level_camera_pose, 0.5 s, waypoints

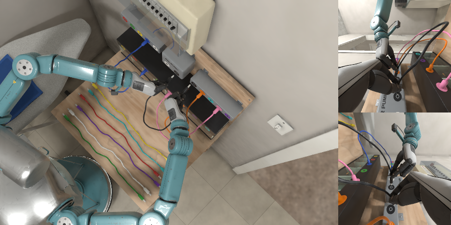R 50 1218 363, 44 58 69, -63 -35 69, 0, tips 13 43 125, 17 54 126, 6 45 63. L -21 1218 413, 68 61 40, -69 35 64, 0, tips 14 -40 125, 16 -56 127, 6 -44 69. Base. Camera 1486, 0 97 24, 100 0 0
R513805341544558569437465569000t500500500i500500500m500500500 L495805353568561540431535564000t500500500i500500500m500500500 B500500500

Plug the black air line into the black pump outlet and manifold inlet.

Rt503512496i502486495 L495804353568561540431535564000t502490497i502513497m500500499
